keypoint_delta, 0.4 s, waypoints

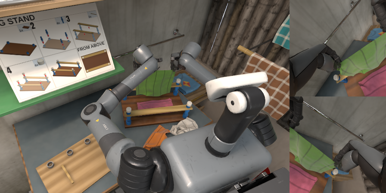R 213 669 901, -2 100 5, -23 -5 97, 0, tips 15 39 122, 24 49 125, 6 49 124, -13 48 121. L 22 670 862, 0 100 5, 16 5 -99, 0, tips 17 -47 122, 25 -59 124, 6 -55 125, -13 -51 121. Base. Camera 1730, 5 71 70, 100 -7 0

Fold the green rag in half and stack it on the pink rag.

R500502500t506526488i499482492m500493496r500500500 L500502500500500496499499505t504475487i498513495m500511495r500500500 B500500499
